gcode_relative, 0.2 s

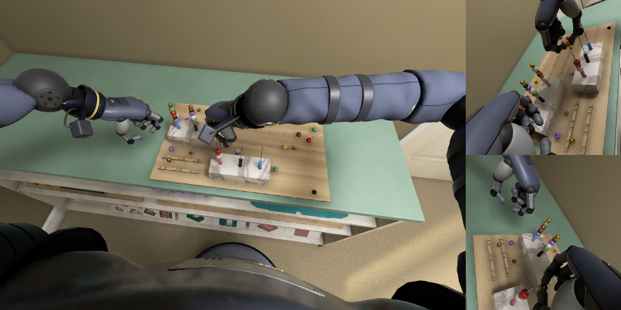R 410 87 173, -5 5 -100, 70 72 0, 2, tips 18 34 106, 18 57 108, 7 44 63, -10 43 56, -22 42 51. L 399 280 161, -5 -5 -100, -71 70 0, 10, tips 18 -29 106, 18 -65 108, 7 -44 74, -10 -40 66, -21 -39 60. Base. Head 8 60. Camera 116 9 609, 50 7 -86, 14 -99 0

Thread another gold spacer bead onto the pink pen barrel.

T1 G91 G1 X-2.2 Y4.7 Z-5.1 A0.0 B0.0 C0.0 S0.3
T2 G91 G1 X0.0 Y0.0 Z0.0 A0.0 B0.0 C0.0 S10.4
